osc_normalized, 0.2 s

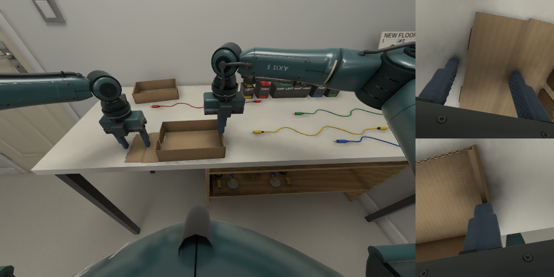R 474 -69 916, 1 1 -100, 1 -100 0, 0. L 471 222 864, 1 -4 -100, 1 -100 4, 65. Base. Camera 109 -5 1225, 72 -4 -69, -6 -100 0

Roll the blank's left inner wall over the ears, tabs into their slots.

[0.000, 0.000, 0.000, 0.000, 0.000, 0.000, 1.00, -0.008, -0.031, 0.008, 0.000, 0.000, 0.000, -0.18, 0.000, 0.000, 0.000]
